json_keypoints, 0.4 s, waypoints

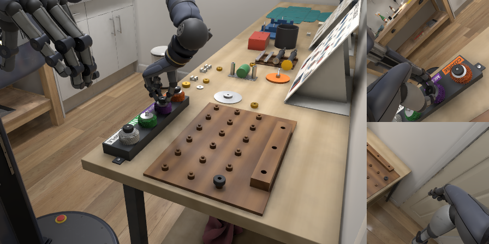R 440 -278 331, 0 0 -100, 100 0 0, 96, tips 15 -12 123, 21 106 124, 4 106 125, -13 107 122, -28 104 102. L 428 167 77, 0 0 -100, 96 -28 0, 17, tips 15 -31 124, 24 -62 125, 7 -63 125, -10 -43 56, -22 -42 51. Base. Camera 703 -587 472, -24 83 -51, 96 27 -1
{"right": {"points": [439.8, -277.9, 451.4, 381.7, -277.8, 331.4, 497.7, -277.9, 331.3], "thumb": [14.9, -12.0, 123.1], "index": [21.1, 105.7, 124.2], "middle": [3.9, 106.3, 125.3], "ring": [-12.5, 106.7, 121.6], "little": [-28.2, 104.4, 102.2]}, "left": {"points": [427.4, 166.9, 196.7, 445.1, 161.4, 76.7, 409.9, 171.7, 76.6], "thumb": [14.7, -30.9, 123.7], "index": [23.7, -61.9, 124.6], "middle": [6.8, -63.4, 124.9], "ring": [-10.0, -43.0, 55.7], "little": [-21.8, -41.7, 50.9]}, "base": [0.0, 0.0, 0.000]}

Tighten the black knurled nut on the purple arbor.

{"right": {"points": [439.6, -277.6, 451.3, 381.7, -277.6, 331.3, 497.7, -277.6, 331.3]}, "left": {"points": [426.5, 164.7, 198.5, 434.9, 158.5, 78.4, 418.2, 172.2, 78.5], "thumb": [14.6, -55.3, 114.8], "index": [21.7, -51.3, 121.2], "middle": [6.1, -51.2, 119.7], "ring": [-9.9, -42.6, 55.7], "little": [-21.4, -41.6, 51.1]}}
